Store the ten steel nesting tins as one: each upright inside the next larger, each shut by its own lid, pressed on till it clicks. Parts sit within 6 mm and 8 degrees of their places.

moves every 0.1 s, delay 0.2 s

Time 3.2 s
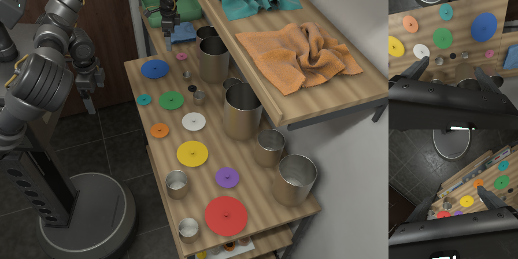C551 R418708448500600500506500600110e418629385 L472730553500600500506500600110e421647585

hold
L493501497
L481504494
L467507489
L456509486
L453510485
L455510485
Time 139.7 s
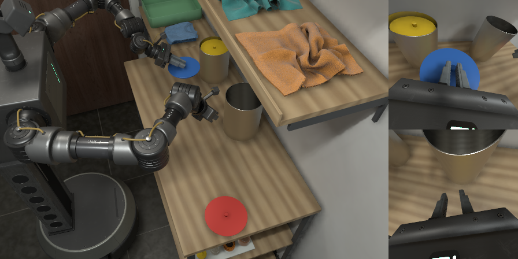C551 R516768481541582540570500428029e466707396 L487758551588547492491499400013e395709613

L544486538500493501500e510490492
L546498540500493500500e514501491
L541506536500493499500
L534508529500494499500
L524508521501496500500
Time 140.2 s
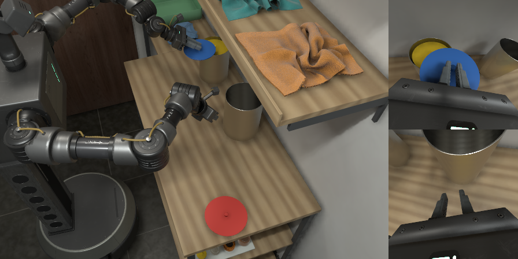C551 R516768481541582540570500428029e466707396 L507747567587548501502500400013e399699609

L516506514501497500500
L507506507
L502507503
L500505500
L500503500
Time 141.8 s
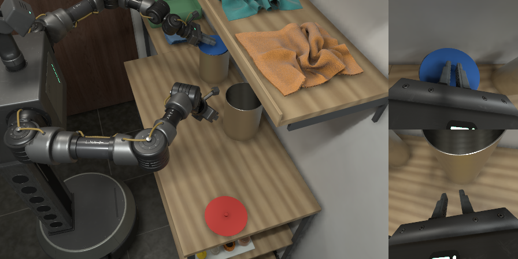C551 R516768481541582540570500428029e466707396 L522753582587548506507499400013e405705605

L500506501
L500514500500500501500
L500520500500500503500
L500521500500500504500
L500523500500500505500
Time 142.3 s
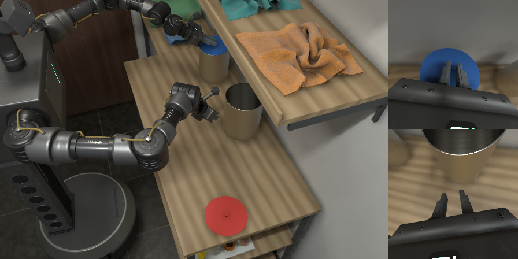C551 R516768481541582540570500428029e466707396 L523755583588548506507499400013e405706604

hold
L500523500
L500522499500501506500
R503502501 L500522499
hold
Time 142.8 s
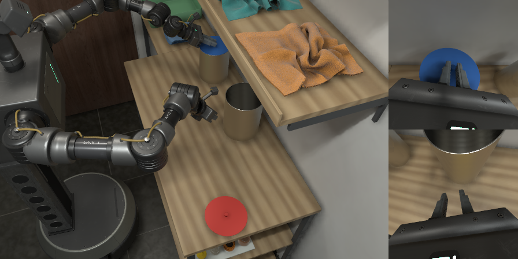C551 R515767481541582540570500428029e466707396 L522756583588548507508499400013e406708604

hold
R503504489501502499500 L496507495500500503500e500496500
R504506476502505498500 L490494491500499501500e495490504
R506510459503508498500 L481485483500498501500e491485506
R506509449504511497500 L473475475500497500500e490483506
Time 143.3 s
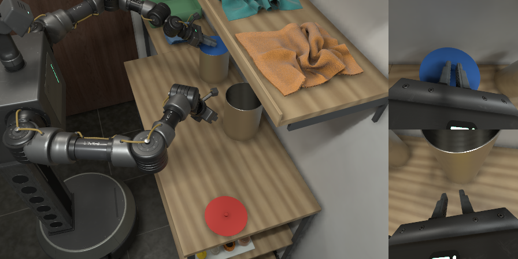C551 R516768478542581540569500427029e466708395 L522756583587548508509500400013e406707604

R505511443504512496500 L467464469500496498500e492479504
R504511443503512495500 L461457465500496498500e495474501
R506513443503512495500 L459457464499495499500e500469495
R507512444503512495500 L461457465499494499500e506466488
R507513443502512495500 L461458465500494498500e513463479
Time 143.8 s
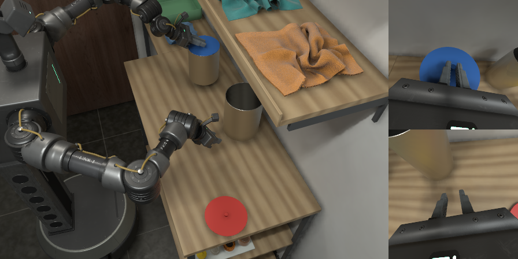C551 R519773454554577535554500416029e461714373 L507745570586550513514500401013e403699606

R506512443502512495500 L462457465500493498500e514448469
R506513442502512495500 L462455467500492498500e512429455
R506513443503512494500 L463452470501490498500e506414441
R507513443502512494500 L466449476501486498500e497410429
R506514443502512494500 L470447481501482498500e488413420
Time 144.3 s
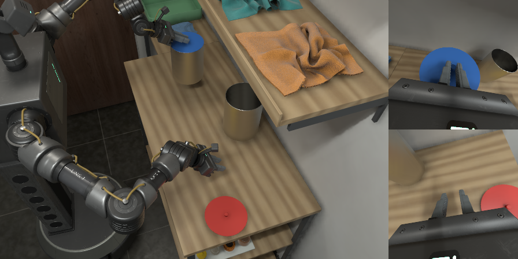C551 R523780427566571526536500407029e451719354 L489728554584550521525499403013e408677594

R506515443501512495500 L479449486501479499500e483427419
R506516445501512495500 L487454487502479499500e482444420
R506516452501511495500 L494459480501479498500e485459418
R505515461501509495500 L497462469501480498500
R503512472500506497500 L501469455501484498500e499489424
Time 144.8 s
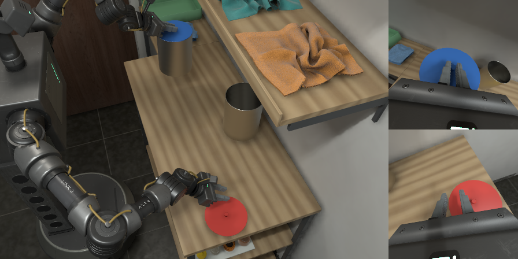C551 R526787399576564513517500401029e439724340 L479707546573550546553500415013e403641560

R501510481500504498500 L504477445501490498500e501499428
R500509491 L511486441e503505435
R499511497 L517492441500502498500e504510447
R500508501 L527496445500510498500e511515466
R499506501 L536499450501515499500e518520485
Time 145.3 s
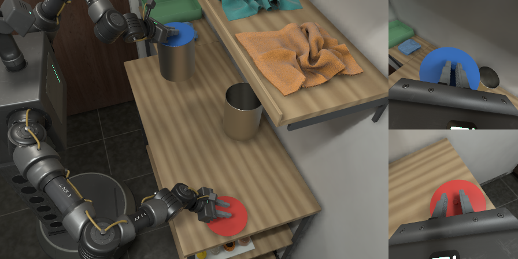C551 R528793389579561507509500400029e434727336 L481697522563549560569500427013e402636524

R499502501 L542500461501519499500e519518498
L545501470500520499500e514512504
L545500479500521498500e511508512
L544499484500522498500e515511522
L544499488500522498500e520516532
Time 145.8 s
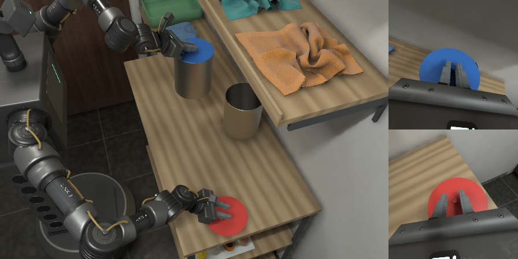C551 R528796389579561507509500400029e434728337 L501699501577550541547500412013e410644516

L545500492500522499500e520517532
L545500495500521499500
L544499496500521498500
L544498496500521498500
L543498498500521498500
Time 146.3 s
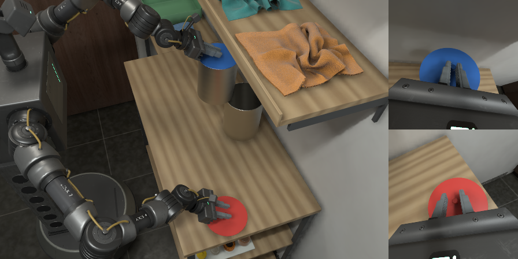C551 R528796389579561507509500400029e434728337 L523701496586550512513500401013e418651527

L540498500500519498500
L535498500499517497500
L528496500499514497500
L521495499500511498500
L514494500500508498500
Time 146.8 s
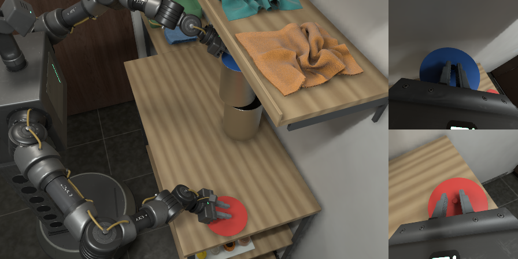C551 R528796389579561507509500400029e434728337 L543703495585549484482500402013e426664534

L508495500500505498500
L503496501
L500498502
L498498501
L498497500
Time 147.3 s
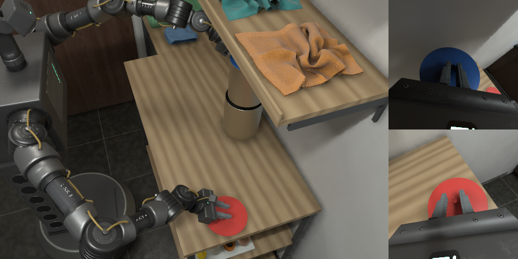C551 R528796389579561507509500400029e434728337 L549703495584549476472500404013e430672532

hold
L498496500
hold
hold
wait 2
L496494500
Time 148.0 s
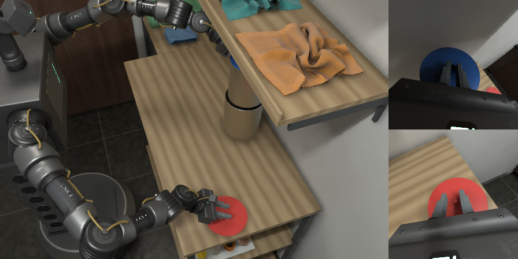C551 R528796389579561507509500400029e434728337 L549704495584549476472500404013e430672532

R498499501
hold
hold
L498496501
hold
L498497501
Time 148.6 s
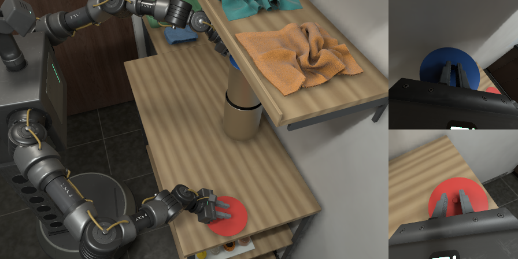C551 R528796389579561507509500400029e434728337 L549703495584549476472500404013e430672533

L497500500
R499500500 L497505500500500500500
R498505499 L498512500
R497509499 L498521500
R497509499 L499533500
R498505500500500500471 L498543499
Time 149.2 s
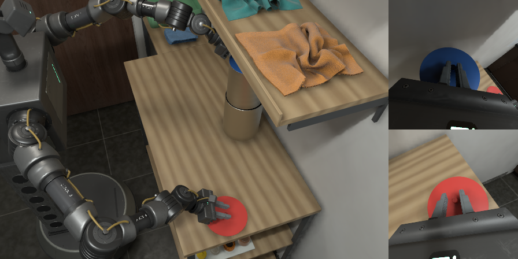C551 R528797389579561507509500400029e434728337 L549707495584549476472500404013e431673533

R499502501 L498547500499500500500
L498548500
L498547500e509533511
L497547500
L498547500
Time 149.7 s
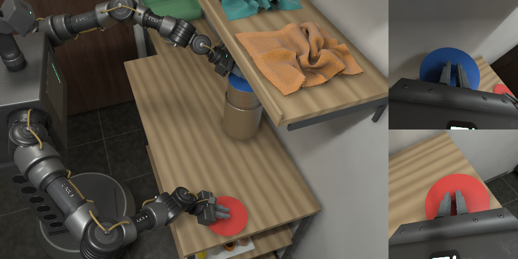C551 R527800389579561507509500400013e435730338 L549730495583549476472499404013e434683538

R499495503 L498543500
R501486510500498499500 L498534499
R503474520500496499500 L497522499
R505462529500495500500 L497510500
R506453536500494500500 L498505500500500500510
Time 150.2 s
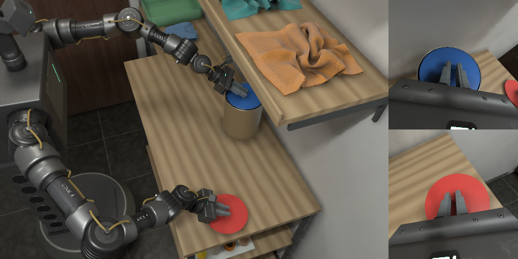C551 R528797391579561508510500401013e435729338 L549752495583550476472499404013e437698540

R507451538500494500500 L498500500500500500505
R506452539500494500500 L498499500
R507452538500494500500e520479519
R508453540500494500500e521477522
R510454541500493500500e521476525
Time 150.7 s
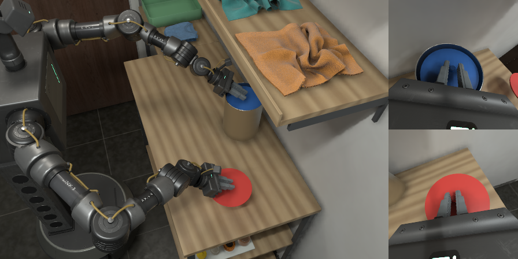C551 R531775409578560516520500402013e442722343 L549754495584549476472500404018e437701539

R509457542500493500500 L499496500
R509458545500493500500 L499484500
R509462548500493500500 L497474502500501500511
R510467551500492500500 L490475508500501499500
R511474554500491500500 L480483516
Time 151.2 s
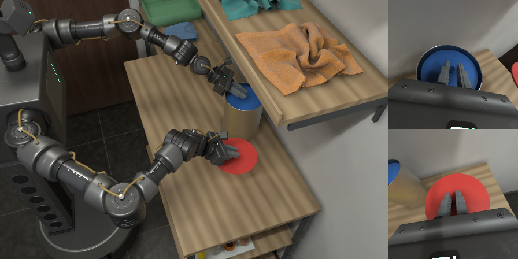C551 R536754429576560525531500405013e452712355 L549751495583549476472499404018e437700539

R512480557500491500500 L469490524500501499500
R512486560500490500500 L461494529499501499500e484475551
R512491561500490499500 L457498533499501498500e480477553
R512496560500490499500 L457501533e478483550
R512499559500490500500 L457503532500502500500
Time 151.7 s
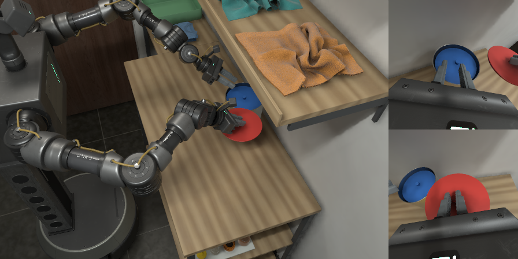C551 R542744457570561537546500411013e462706375 L536744504584548474471500404029e433688556

R512501557500491500500 L457504531e475499552
R510503550500492499500 L457505532e474505551
R508505540500494499500 L459506532500501500500e473505546
R505505527500495499500 L465505527500502500500
R503505515 L472505520
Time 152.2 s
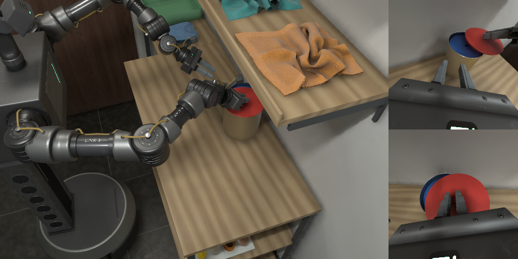C551 R547744484564561546559500419013e466705399 L515746520584547473469500405029e421684580

R502506506501499500500 L481505513
R501506502 L488505508
R501505499 L494504504
R500503499
hold
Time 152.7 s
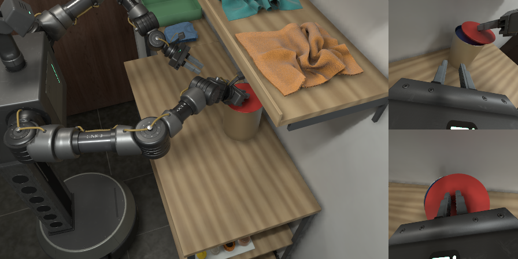C551 R548747490563560549561500421013e467706406 L505748528584547472468500405029e412685593

L500499500
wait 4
L500500500
R501500500 L501501500
L501502500
R501500500
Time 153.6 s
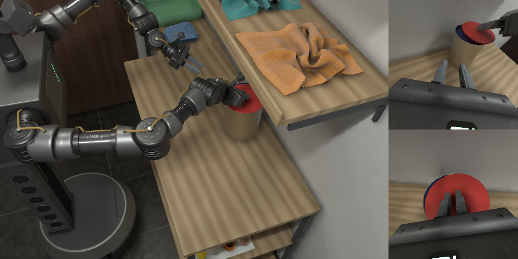C551 R548748490563560549561500421013e467707406 L504748528584547472468500405029e412685594

hold
hold
hold
R500500506
R501500512499500500500
R502501516
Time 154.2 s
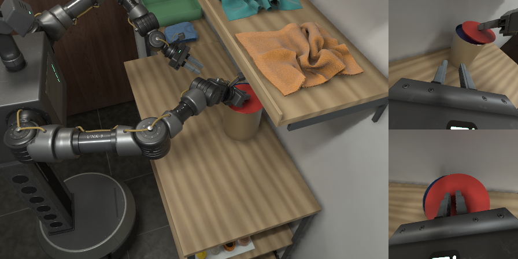C551 R549748490563560549561500421013e467707406 L505749528584547472468500405029e412686594

R502501515
R501503510 L500499500
R500503506
R500504501
R499506501
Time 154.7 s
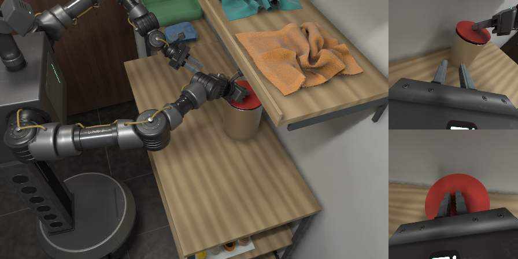C551 R550749496563561548561500421013e467707414 L505748528584547472468500405029e412686593

R499512500499500501500
R500517501498500502500
R500517500498500502500
R500520500498500503500
hold
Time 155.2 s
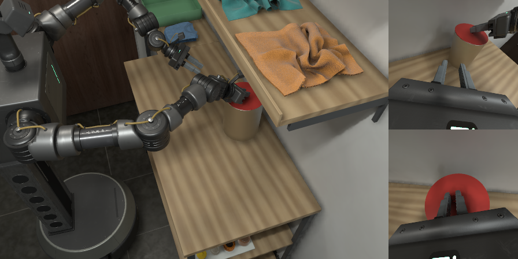C551 R550751496563561548561499421013e466708415 L504748528584547472468500405029e412686593

hold
hold
R500511499499500502500
R500504499500500500500
R500500499
R500497500
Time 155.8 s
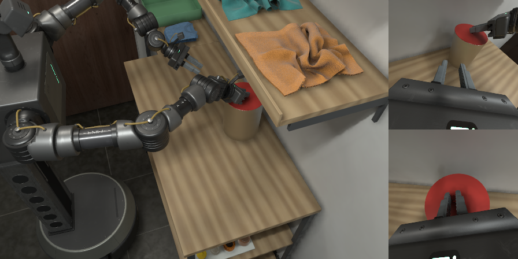C551 R549751496563560548561500421013e466709415 L504748528584547472468500405029e412686593

R500496500
hold
R500496499 L500500499
hold
hold
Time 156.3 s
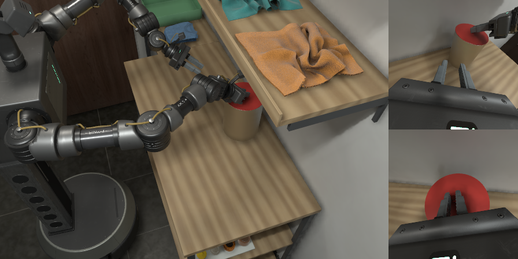C551 R549751496563561548561500421013e467708414 L505748528584547472468500405029e412686593

R499496500 L498499501
hold
R499496500
R499497500
R499498500
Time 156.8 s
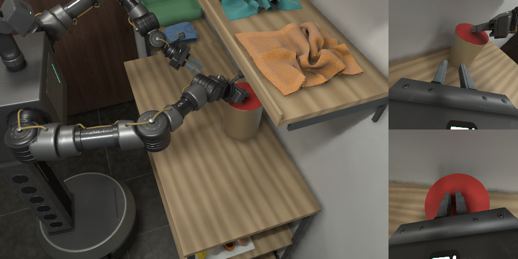C551 R550751496563561548561500421013e467708414 L505749528584547472468500405029e412686594

R499499500501500499516
hold
hold
L500500499
R500497499
R500485499
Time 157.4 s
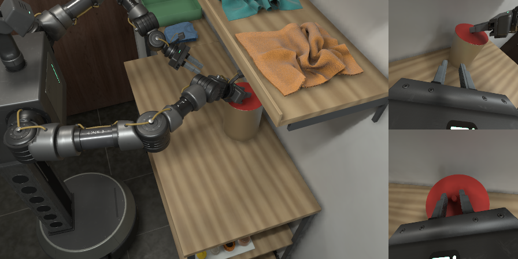C551 R549750496563560549561500421029e467708414 L505748528584547472468500405029e412686594

R494476495
R484475488
R474479480
R468482475
R466484472e498489459
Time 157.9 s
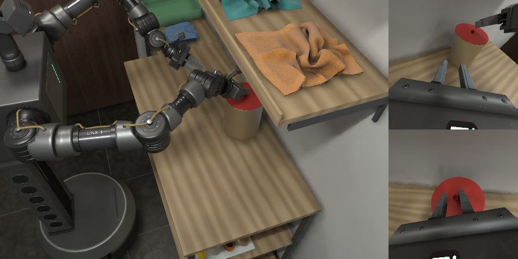C551 R546743493563560549561500421029e467704410 L505748528584547472468500405029e412686593

R464485472
R466486474
R470488478
R477491482
R484494487
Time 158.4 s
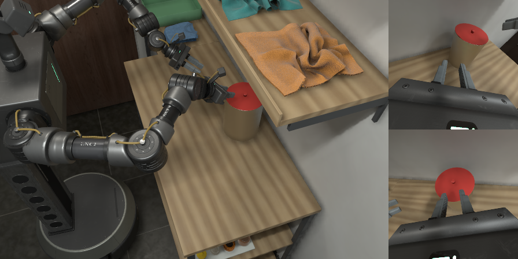C551 R529735481564560549561500421029e465700390 L505748528584547472468500405029e412686593

R491497493
hold
hold
R500500500
hold
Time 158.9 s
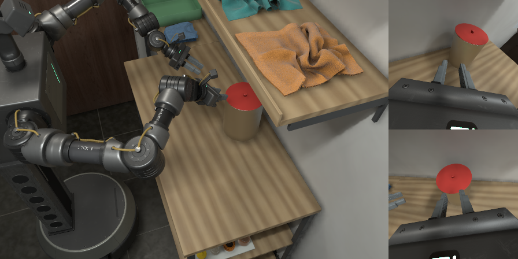C551 R524732476563560549561500421029e464698384 L505748528584547472468500405029e412686593

hold
hold
hold
hold
hold
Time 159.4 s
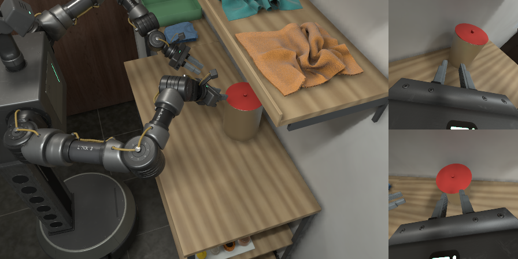C551 R524732476563560549561500421029e464698384 L505748528584547472468500405029e412686593

hold
hold
hold
hold
hold
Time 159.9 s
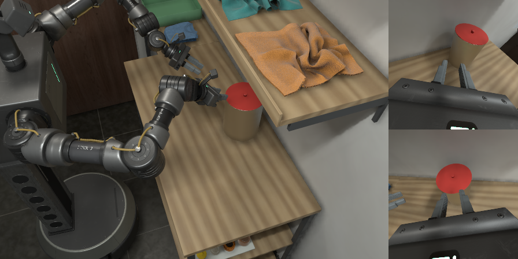C551 R524732476563560549561500421029e464698384 L505748528584547472468500405029e412686593

done
